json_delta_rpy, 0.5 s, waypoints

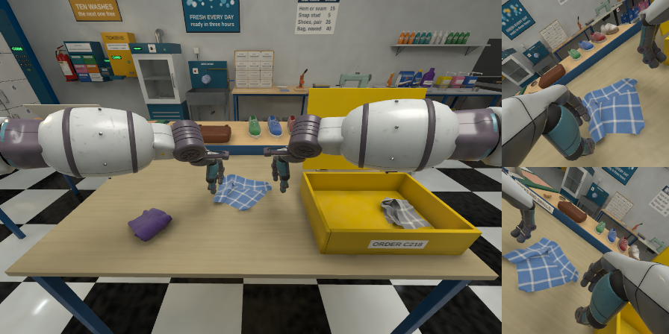R 801 -109 116, 1 -1 -100, 100 9 1, 44, tips 21 26 153, 34 90 155, 9 90 155. L 809 130 98, 0 -1 -100, -100 9 0, 36, tips 21 -30 153, 33 -86 155, 9 -87 154. Base. Head 0 32. Camera 246 0 519, 85 0 -52, 0 -100 0

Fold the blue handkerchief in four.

{"right": {"position": {"x": 0.1, "y": 0.0, "z": -0.1}, "thumb": {"thumb_x": 0.2, "thumb_y": -0.1, "thumb_z": 0.0}}, "left": {"position": {"x": 15.6, "y": -6.1, "z": -43.8}, "rotation": {"roll": 0.0, "pitch": -0.2, "yaw": 0.0}, "grip": 0.18, "thumb": {"thumb_x": 0.1, "thumb_y": -6.5, "thumb_z": 0.1}, "index": {"index_x": 0.0, "index_y": 9.8, "index_z": 0.1}, "middle": {"middle_x": 0.0, "middle_y": 7.8, "middle_z": 0.0}}, "base": {"forward": -0.2, "left": 0.0, "turn_left": 0.0}, "head": {"pan": -0.1, "tilt": 0.0}}
